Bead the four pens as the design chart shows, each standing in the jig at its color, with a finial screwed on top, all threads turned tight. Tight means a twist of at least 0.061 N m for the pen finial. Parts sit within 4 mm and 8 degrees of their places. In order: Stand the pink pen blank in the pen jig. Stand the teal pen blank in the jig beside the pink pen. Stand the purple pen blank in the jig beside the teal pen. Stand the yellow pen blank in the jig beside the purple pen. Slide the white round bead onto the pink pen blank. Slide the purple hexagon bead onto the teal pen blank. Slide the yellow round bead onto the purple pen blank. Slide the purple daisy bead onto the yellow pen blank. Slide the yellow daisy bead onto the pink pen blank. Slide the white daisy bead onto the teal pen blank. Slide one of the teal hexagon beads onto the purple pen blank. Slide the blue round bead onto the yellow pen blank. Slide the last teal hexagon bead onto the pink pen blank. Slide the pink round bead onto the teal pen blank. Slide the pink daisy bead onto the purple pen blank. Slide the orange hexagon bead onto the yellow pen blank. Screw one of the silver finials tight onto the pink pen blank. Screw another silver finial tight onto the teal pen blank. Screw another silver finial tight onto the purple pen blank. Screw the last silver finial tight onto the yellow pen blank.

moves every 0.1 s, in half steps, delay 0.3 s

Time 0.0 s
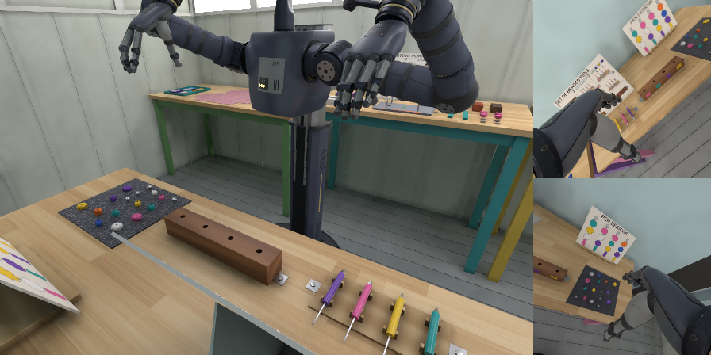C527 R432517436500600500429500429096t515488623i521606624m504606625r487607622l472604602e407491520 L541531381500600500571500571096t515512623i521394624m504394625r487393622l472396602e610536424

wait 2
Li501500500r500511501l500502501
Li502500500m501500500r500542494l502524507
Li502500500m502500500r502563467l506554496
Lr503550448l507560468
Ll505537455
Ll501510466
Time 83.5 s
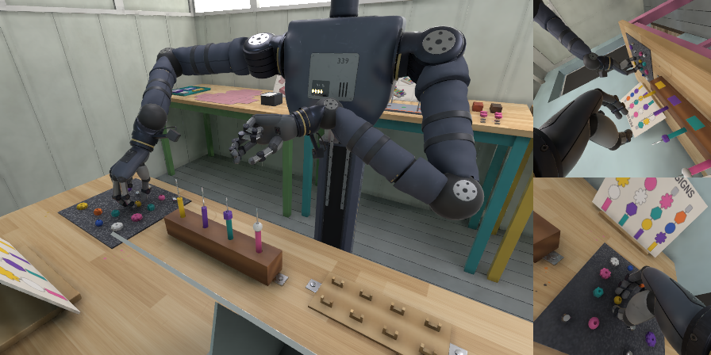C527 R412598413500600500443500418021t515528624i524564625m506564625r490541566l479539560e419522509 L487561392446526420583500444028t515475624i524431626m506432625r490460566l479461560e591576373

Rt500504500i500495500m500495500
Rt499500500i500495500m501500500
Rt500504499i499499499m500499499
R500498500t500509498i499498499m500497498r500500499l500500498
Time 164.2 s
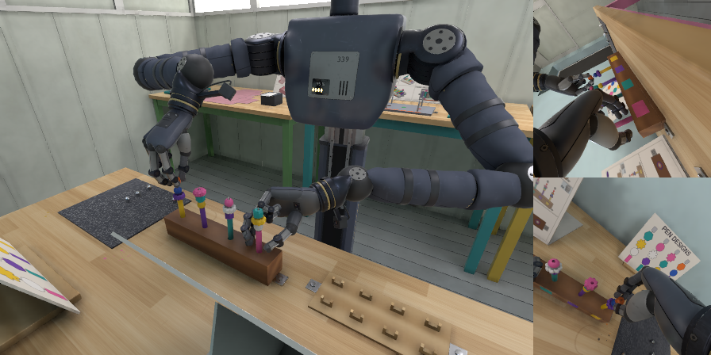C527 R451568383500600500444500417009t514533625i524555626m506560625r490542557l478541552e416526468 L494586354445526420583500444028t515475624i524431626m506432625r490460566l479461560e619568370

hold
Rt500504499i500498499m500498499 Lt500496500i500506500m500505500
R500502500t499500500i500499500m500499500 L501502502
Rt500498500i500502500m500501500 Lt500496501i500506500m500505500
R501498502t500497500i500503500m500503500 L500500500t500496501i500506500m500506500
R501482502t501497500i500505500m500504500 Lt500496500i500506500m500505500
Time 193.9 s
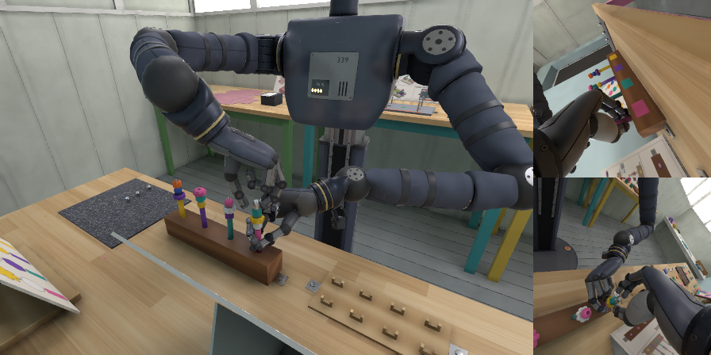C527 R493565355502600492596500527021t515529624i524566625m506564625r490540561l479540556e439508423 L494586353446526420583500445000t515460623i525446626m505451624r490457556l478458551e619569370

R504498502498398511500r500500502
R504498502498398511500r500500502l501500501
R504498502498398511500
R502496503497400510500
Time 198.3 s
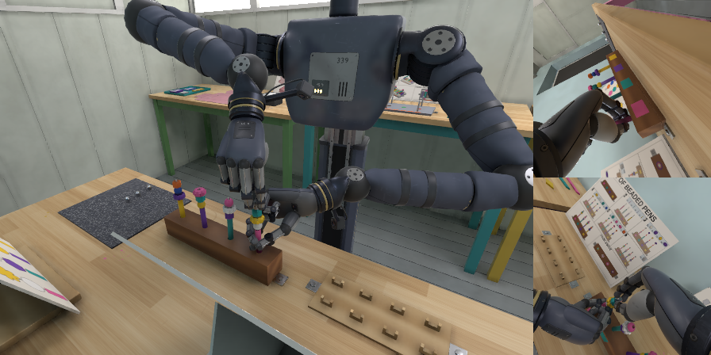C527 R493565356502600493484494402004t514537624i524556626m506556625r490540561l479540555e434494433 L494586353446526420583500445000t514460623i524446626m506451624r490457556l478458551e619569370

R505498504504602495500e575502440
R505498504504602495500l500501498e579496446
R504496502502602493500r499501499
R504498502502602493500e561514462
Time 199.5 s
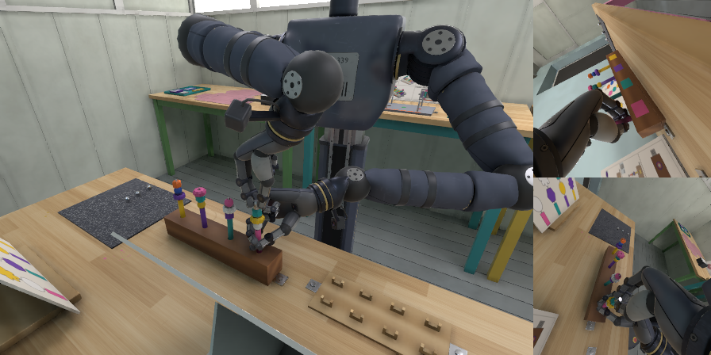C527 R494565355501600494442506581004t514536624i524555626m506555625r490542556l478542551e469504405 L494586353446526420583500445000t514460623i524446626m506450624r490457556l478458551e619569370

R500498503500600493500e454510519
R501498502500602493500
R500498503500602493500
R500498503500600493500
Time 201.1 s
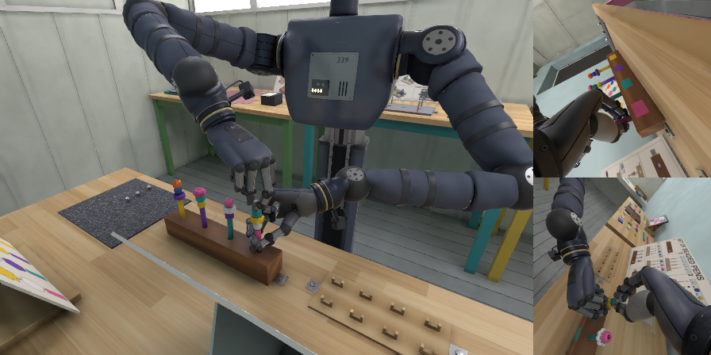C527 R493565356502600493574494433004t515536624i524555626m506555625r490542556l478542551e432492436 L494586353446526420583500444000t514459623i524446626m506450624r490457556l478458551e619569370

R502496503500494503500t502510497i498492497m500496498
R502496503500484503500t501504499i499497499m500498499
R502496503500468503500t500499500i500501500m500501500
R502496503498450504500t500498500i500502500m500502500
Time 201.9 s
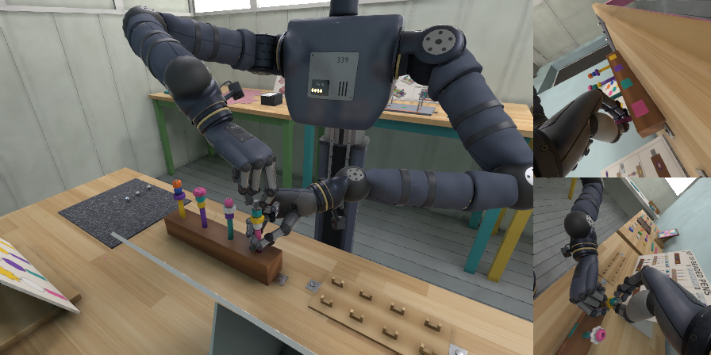C527 R493565356501600492586495450008t515534624i524557626m506556625r490542556l478542551e431498435 L494586353446526420583500445000t514460623i524446626m506450624r490457556l478458551e618569370

R504498502498398507500i499504499m500504500r500497504l501498506
R504498502499398508500r500499505l501499503
R505500504500398510500i500499500r500499505l500500503
R505498504498398511500r500500504l500500502
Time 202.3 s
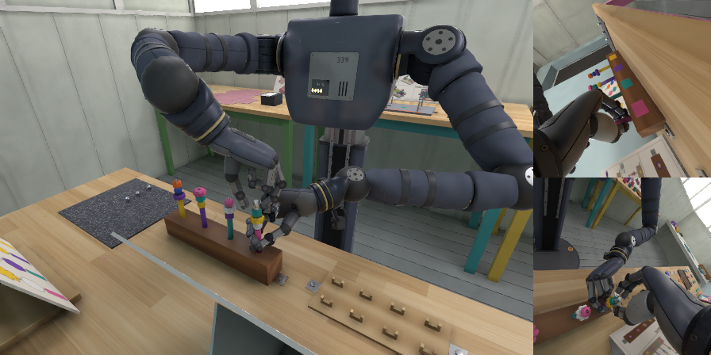C527 R493565355502600492595500530021t515529624i524566625m506564625r490542559l478541553e440509422 L494586353446526420583500445000t514460623i524446626m506450624r490457556l478458551e618569370

R505498504497398510500
R504496502497398510500r500500502l501500501
R502498503498398511500r500500501l501500501
R502498503498398511500e542474486
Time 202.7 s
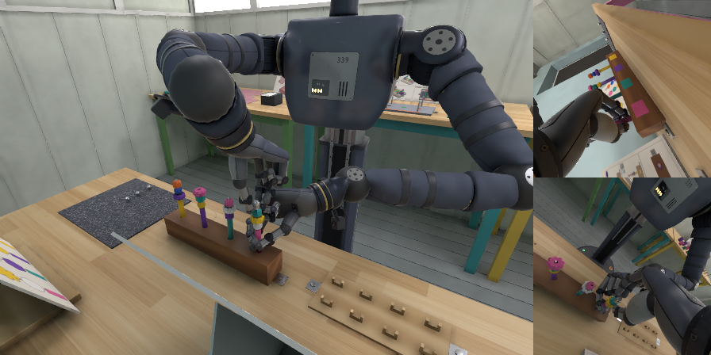C527 R494565355503600493554504584022t515529624i523565625m506565625r490540564l478540557e458510409 L494586353446526420583500445000t514459623i524446626m506450624r490457556l478458551e618569370

R502498503498398511500l500499501
R504496505497398510500e502476503
R502496506497400510500e482492509
R501496504496400508500
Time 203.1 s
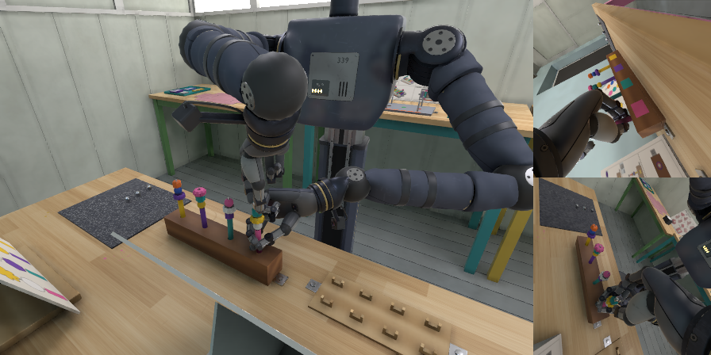C527 R494565355503600494470506595021t515529624i523565625m506565625r490540566l479540559e470507404 L494586353446526420583500444000t514459623i524446626m506450624r490457556l478458551e618569370

R502498503498398507500e480446520
R504496505499400508500
R502496506499400508500
R499498506498400507500
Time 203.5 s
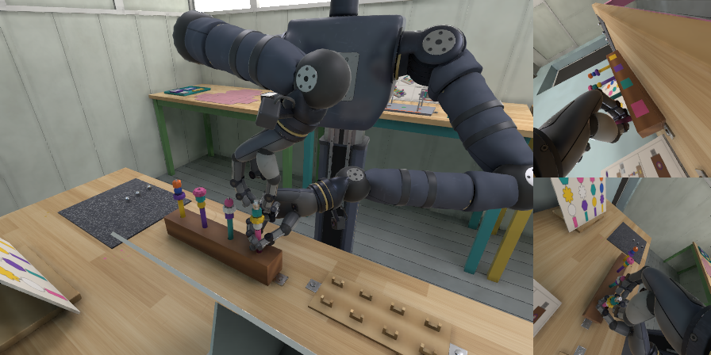C527 R494565355502600493411505546021t515529624i523565625m506565625r490540566l478539559e467503406 L494586353446526420583500444000t514460623i524446626m506450624r490457556l478458551e618569370

R499498506498400507500
R502498506499400508500
R504496505500400507500
R501496504499400506500
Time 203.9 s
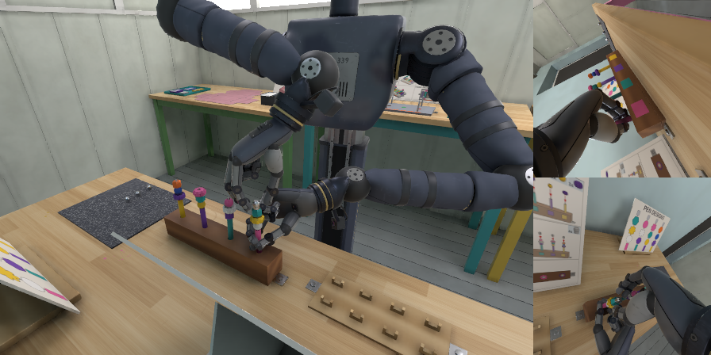C527 R494565356501600493402500479021t515529624i523565625m506565625r490540566l478539559e459492412 L494586353446526420583500444000t514459623i524446626m506450624r490457556l478458551e618569370

R498498504499400506500
R500498503499400506500
R500498503498406504500
R500498503498410504500e467492547
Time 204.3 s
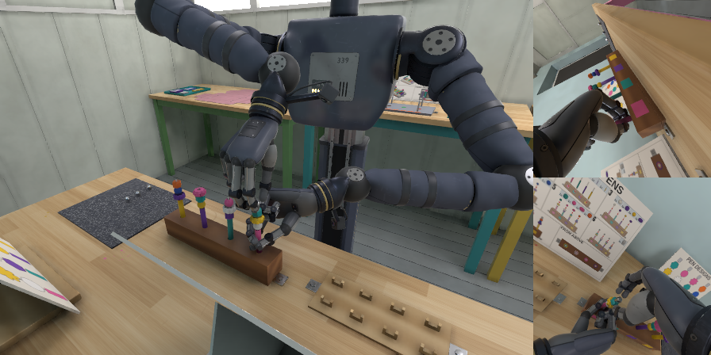C527 R494565356500600494453495412021t515529624i523565625m506565625r490540566l478539559e445490423 L494586353446526420583500444000t514460623i524446626m506450624r490457556l478458551e618569370

R500498503498422504500
R500496500497436502500e488502517
R500496500498458501500
R500496500500482500500
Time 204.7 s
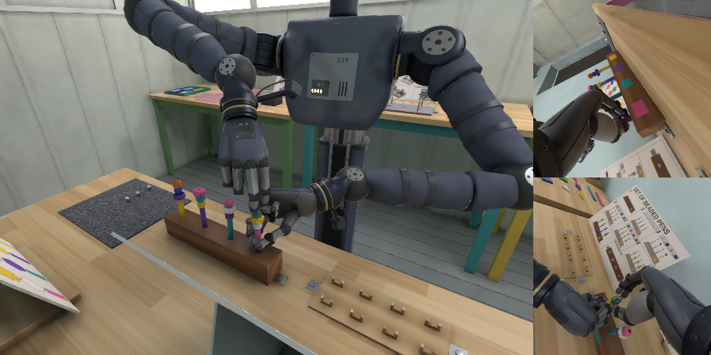C527 R494565356500600494524494403021t515529624i523565625m506565625r490540566l478539559e434490435 L494586353446526420583500445000t514460623i524446626m506450624r490457556l478458551e619569370

hold
hold
Ri500499500
R502498503500504500500t500505500i500495500m500495500
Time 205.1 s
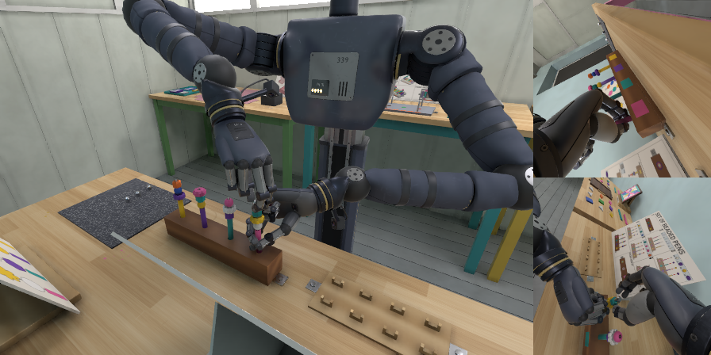C527 R493565356501600493548494412021t515529624i523565625m506565625r490540566l478539559e432490438 L494586353446526420583500445000t514460623i524446626m506450624r490457556l478458551e619569370

R502498503499508498500
Ri500495500m500495500
R501498504498502501500t500504500i500495500m500495500
Rt500504500i500495500m500495500
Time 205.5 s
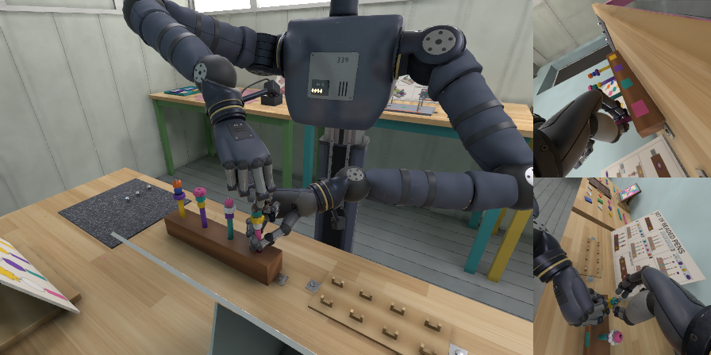C527 R493565356501600493546493411016t515531624i523562625m506562625r490540566l478539559e432490438 L494586353446526420583500445000t514460623i524446626m506450624r490457556l478458551e618569370

Rt500504500i500494500m500495500
R502498503t500502499i500498499m500499499
R502498503500504500500t501508497i499496498m500497498r500500498l500500499
R502500506502524499500t501514495i498494497m499494497r500500497l501500497
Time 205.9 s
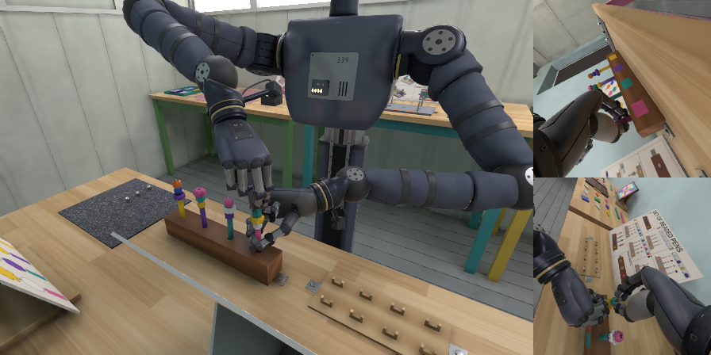C527 R493565356501600492544493411007t515535625i524558626m506557626r490540566l478539559e432490438 L494586353446526420583500444000t514459623i524446626m506450624r490457556l478458551e618569370

R504500505502548499500t502515495i498492497m499493497r500500497
R504498505500572497500r500500497l501501497e506524478
R502496503500590493500i498491497r500500497
R504498502500598493500r500500497l501501498
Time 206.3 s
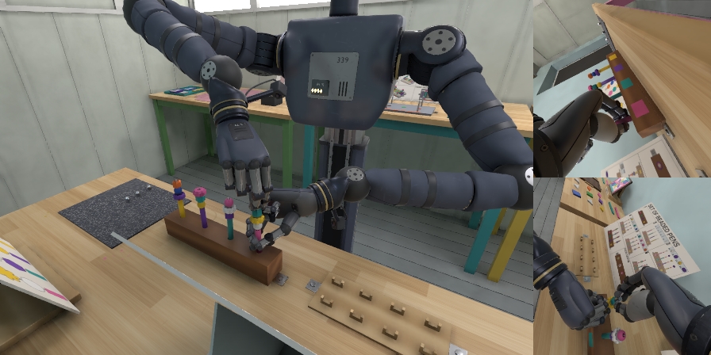C527 R493565356501600493532493406005t515537624i524557625m506556625r490540564l479539557e433490437 L494586353446526420583500445000t514460623i524446626m506450624r490457556l478458551e618569370

R504498502501600494500r500500497l500500498
R504496502501602494500
R504496502501602494500r500501497l500500498e572498436
R504498502502602493500
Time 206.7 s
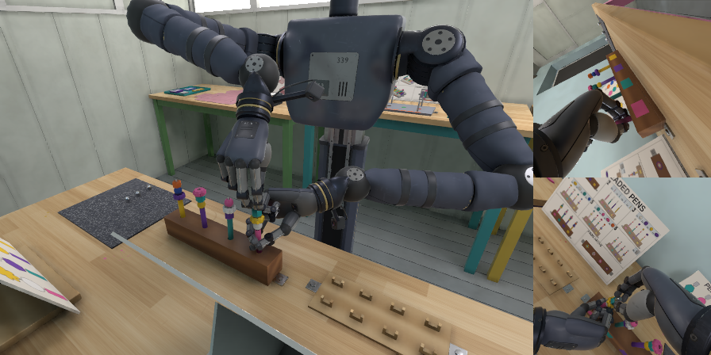C527 R494565356501600493465494406004t515537624i524557626m506555625r490540560l479540554e437493430 L494586353446526420583500445000t514460623i524446626m506450624r490457556l478458551e619569370

R504498502502602493500e573504448
R504496502502602493500r499501499l500501499
R504496502502602493500 Lt503468483i493526486m499507496
R501498502502604493500e556512468
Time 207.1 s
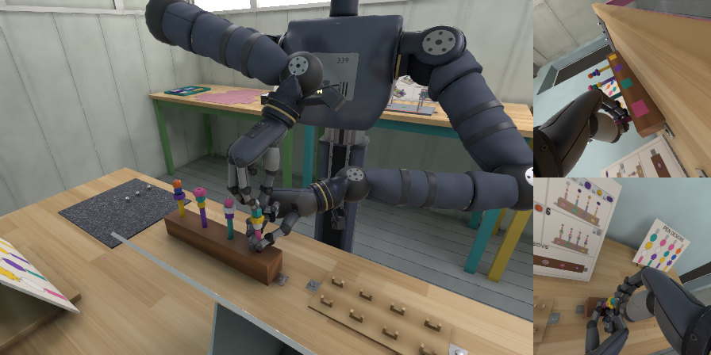C527 R494565356502600493409499458004t515537624i524556626m506555625r490541557l479540552e452494416 L494586353446526420583500445000t514460623i524446626m506450624r490457556l478458551e618569370

R503496500502602493500r500502499l500501499e541536472
R504496502501602494500
R500498503501602492500
R502498503501600492500e517520490
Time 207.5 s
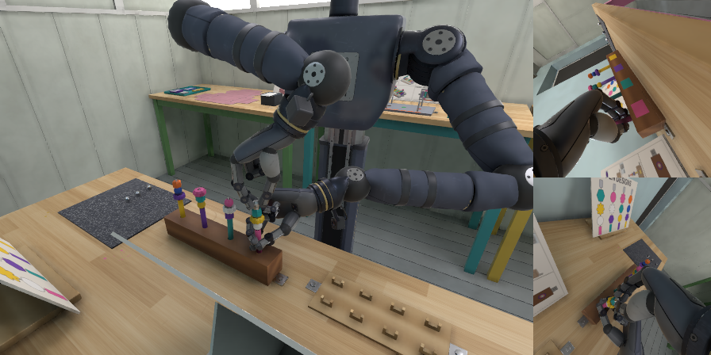C527 R494565355501600493406503535004t514537624i524556626m506555625r490542557l478541551e465497408 L494586353446526420583500445000t514459623i525446626m505451624r490457556l478458551e618569370

R502498503500600493500
R502498503500600493500
R500498503500602493500e475514506
R500498503500602493500
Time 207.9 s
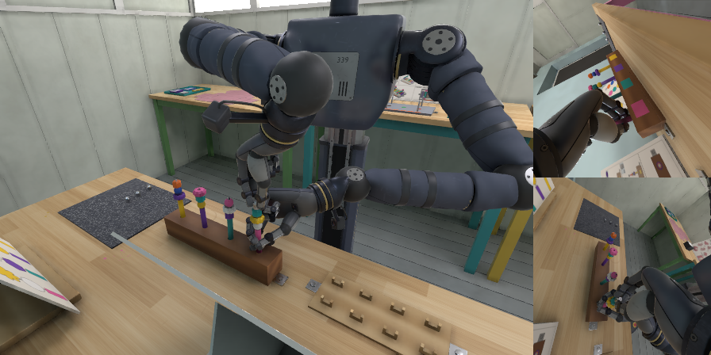C527 R494565355501600494458506591004t513537624i524556626m506555625r490543556l478542551e470505404 L494586353446526420583501444000t514460623i525446626m505451624r490457556l478458551e619569370

R501498504500600493500
R501498504501600492500t506513496e429500535
R502498503501602492500
R502498503500602493500
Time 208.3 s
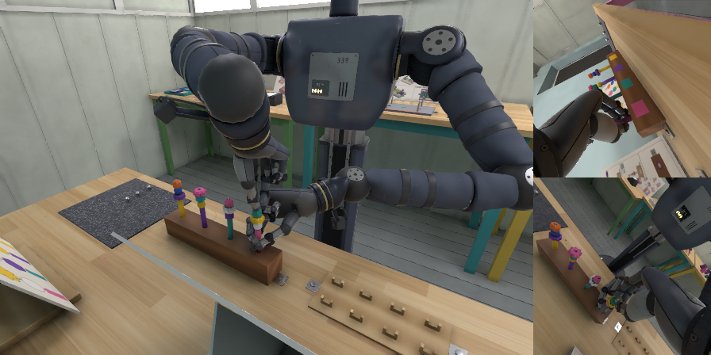C527 R494565355501600493526506596003t513538624i524556625m506555625r490543556l478542551e465509406 L494586353446526420583501444000t514459623i525446626m505451624r490457556l478458551e619569370

R501498504500602493500
R501496504500602493500
R501498504500602493500
R502498503500600493500t508513496m500493497
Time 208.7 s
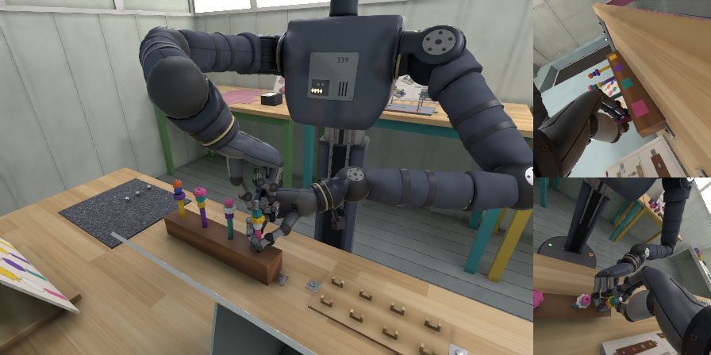C527 R493565355501600493591502542003t513537624i524555625m506555625r490543556l478542551e448508416 L494586353446526420583500444000t514460623i525446626m505451624r490457556l478458551e619569370

R502496503500598493500
R502496503500586493500
R502496503498568494500t510513495m500492496
R501496502498542497500
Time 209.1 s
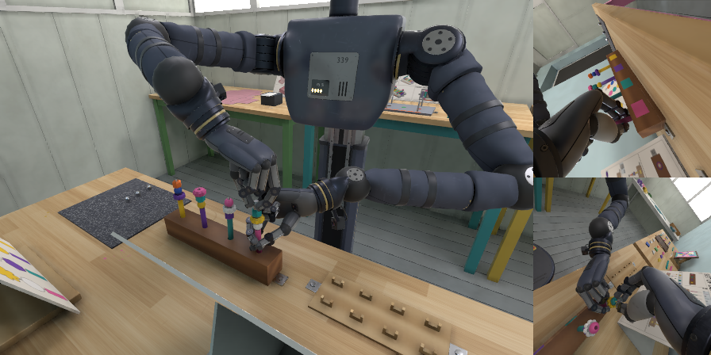C527 R493565356500600493594497467003t511538623i524555625m506556625r490543556l478542551e433503431 L494586353446526420583500444000t514460623i525446626m505451624r490457556l478458551e619569370

R500496503499516498500 Lm500506496
R500496500m499489495
R500496500t502512496i499495498m499490495
Rt498509497i499496498m499491496 Lt503472486i493523488m500505497
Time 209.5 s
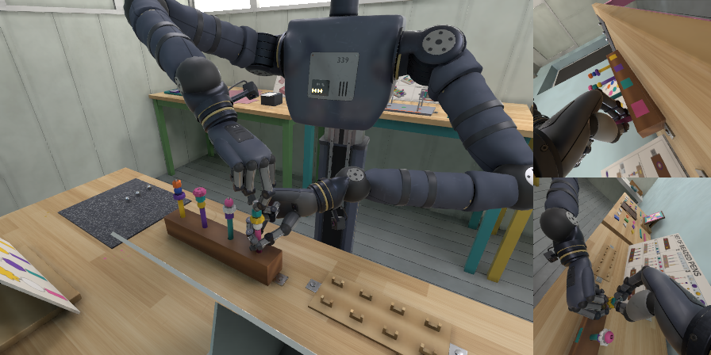C527 R493565356501600493573494432003t515538624i523554625m507558626r490543556l478542551e433489437 L494586353446526420583501444000t514460623i525446626m505451624r490457556l478458551e618569370

Rt497506498i499498499m500493497 L506500515t501488496i497510496m500502499
Rt497504499i499499499 L508500514t500501500i500499500m500499500
Rt497503499m500494497 L507500512t500502500i500498500m500498500
Rt496503499i500499499 Lt500502499i500498499m500498499
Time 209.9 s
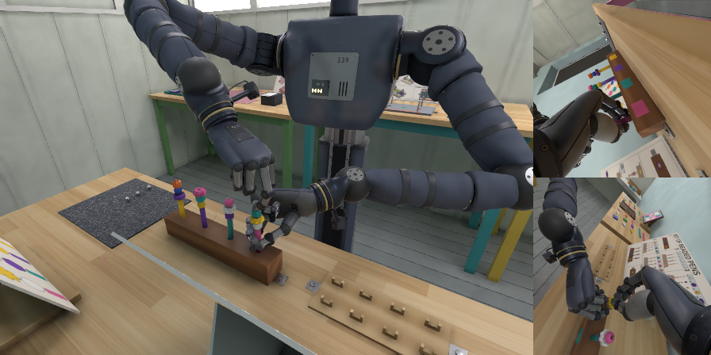C527 R493565356502600493572494431001t520539623i523553624m506558626r490543556l478542551e433489437 L494586353446526420583501444000t514460623i525446626m505450624r490457556l478458551e618569370

Rt496502499i500499500 Lt500503499i500498499m500498499
Rt496502499i500500501r500500501l500500501 L504500509t501510500i500490499m500489499r500502503l500501503
Rt496502499 L510498517t501514501i500487499m501485499r500503504
Rm500494498r500499501l501499501 L517498527t501510501i499491500m501485499r500502506l501502506
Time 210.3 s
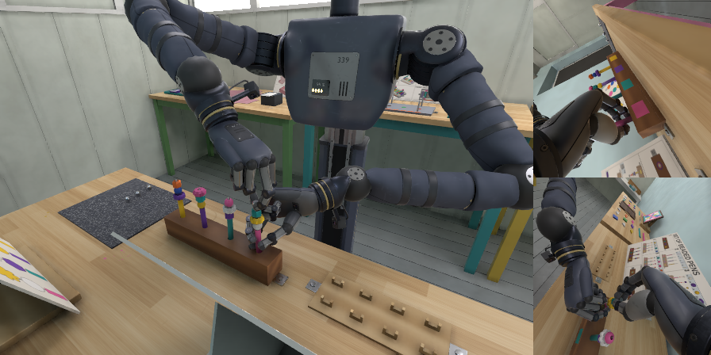C527 R493565356501600492572494431003t519538624i523554624m506558626r490543556l478542551e433489437 L494586354446526420583500444005t514464624i525442626m505445626r490457556l478458551e619569370

R501500502500496500500t496503499r500499501l501499501 L512498546t501503500i499498500m501494500r500500504
R502500499501490502500i500500499 L498496564t500499500m501500501r500500502l500500503
R502500496501488502500 L466498565500502500500t500499500m501503501r500500502l500500502e458528511
R502500496501488502500i500501500r500500501l500500501 L438500554r500500502l500500502e429528505
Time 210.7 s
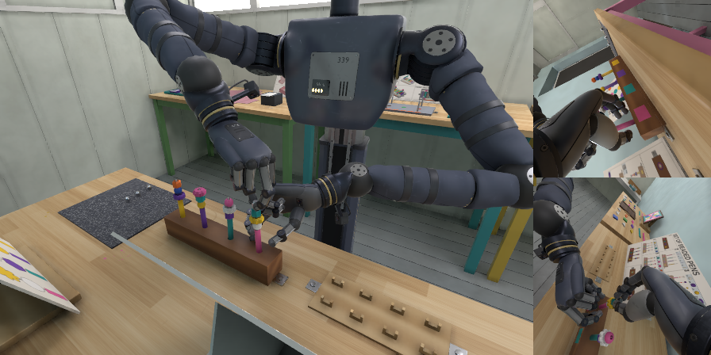C527 R494565356501600492572494431004t518537624i523554625m506558626r490542557l478541552e434489437 L497586359446526420583500444032t515476624i525430625m505429624r490460562l479460556e621570372

R503502498502488499500t497503499i500499500 L434500519m500501500r500500502e430516500
R502500496500488500500 L448500487r500500502e450500493
R503500498500492500500 L465500473e470492487
Ri500501500m499495497 L481502474e484492489
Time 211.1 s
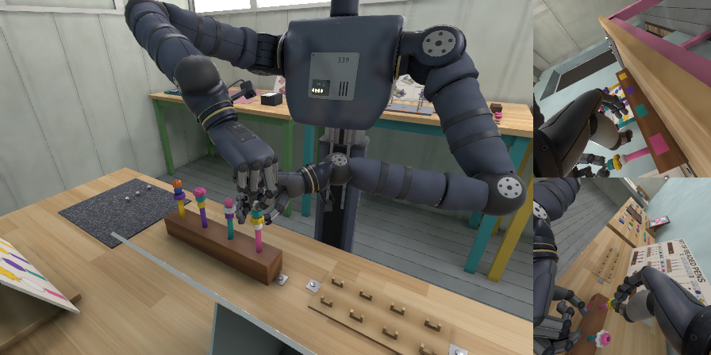C527 R494565355501600493578495438006t516536624i523555625m507558626r490542558l478541553e433492435 L487586371445526421582500443029t515475624i524431625m507432625r490460564l478460559e612575374

Rt499503499m499496498r500500501l501500501 L491500484e494496495
Le499498498
Rm500496498
Rr500499501
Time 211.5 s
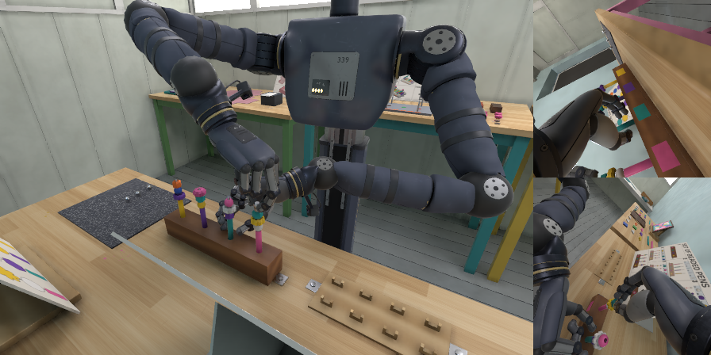C527 R495565355502600494581495441006t515535624i523554625m506558626r490542559l478541553e433495434 L481586366445526420582500443029t515475624i524431625m506432625r490460566l478460559e604575372

hold
hold
R499500498
R498502497
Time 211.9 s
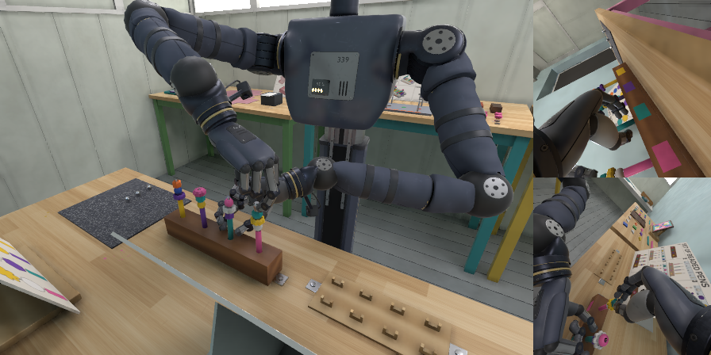C527 R494565355502600494581495441006t515535624i523554625m506558626r490541560l479541554e433495434 L480586366445526421582500443029t515475624i524431625m506432625r490460566l478460559e604575372

R499502498501500502500
hold
hold
R502500499
R502500496
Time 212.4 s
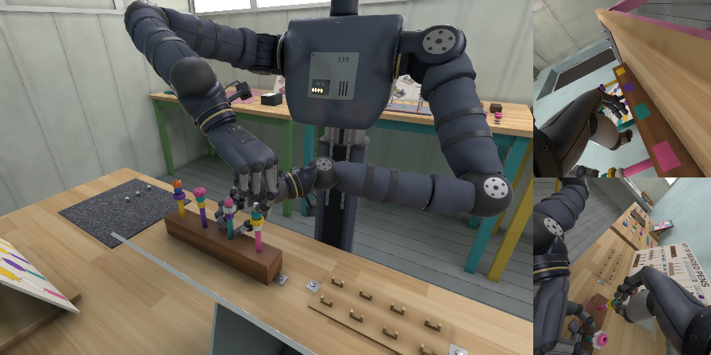C527 R494565355501600494581496441006t515535624i523554625m506558626r490541560l479541554e433495434 L480586366445526421582500443029t515475624i524431625m506432625r490460566l478460559e604575372

R502500496
R502500496
hold
hold
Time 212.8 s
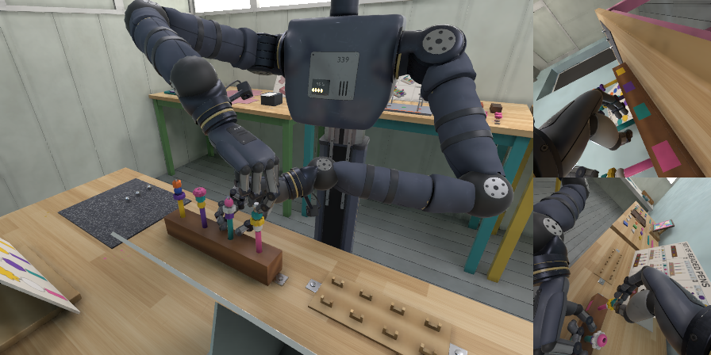C527 R494565354501600494581496441006t515535624i523554625m506558626r490541560l479541554e433495434 L480586366445526421582500443029t515475624i524431625m506432625r490460566l478460559e604575372

hold
R500502500t500502500m500498499 L498502494t500496500i500505500m500505500
Rt500499500m500499500 L499502488498498501500
Rt500498500i500502500m500501500 L498500491t500496500i500505500m500505500
R500498500500498500500t500497500i500503500m500503500 L499500498500500500500t500496500i500505500m500505500
